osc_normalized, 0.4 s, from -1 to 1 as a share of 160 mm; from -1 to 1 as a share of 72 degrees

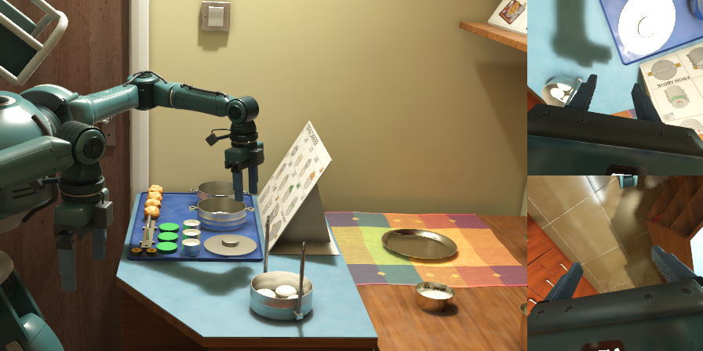R 332 -259 274, 1 1 -100, 0 100 1, 110. L 466 411 193, 9 -2 -100, 34 94 1, 56. Base. Camera 786 -1288 797, -15 94 -31, 98 18 5

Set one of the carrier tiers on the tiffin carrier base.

[0.000, 0.000, 0.000, 0.000, 0.000, 0.000, -1.00, -0.349, 0.443, -0.161, 0.013, 0.028, -0.049, -0.02, 0.000, 0.000, 0.000]
